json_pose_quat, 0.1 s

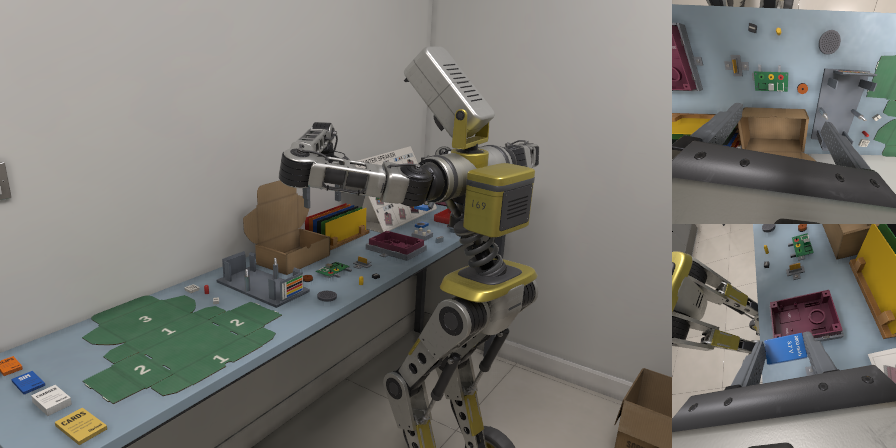R 379 -206 157, -16 69 -71, 97 23 0, 53. L 392 245 249, 0 0 -100, 0 100 0, 110. Base. Camera -900 1264 727, 73 -61 -32, -64 -77 0
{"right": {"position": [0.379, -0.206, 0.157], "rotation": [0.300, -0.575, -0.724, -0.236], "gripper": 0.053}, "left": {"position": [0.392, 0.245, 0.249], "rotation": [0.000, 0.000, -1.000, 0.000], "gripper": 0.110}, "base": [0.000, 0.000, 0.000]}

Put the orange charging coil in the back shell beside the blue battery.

{"right": {"position": [0.377, -0.194, 0.152], "gripper": 0.043}, "left": {"position": [0.392, 0.251, 0.235], "rotation": [0.000, 0.053, -0.999, 0.000], "gripper": 0.088}}
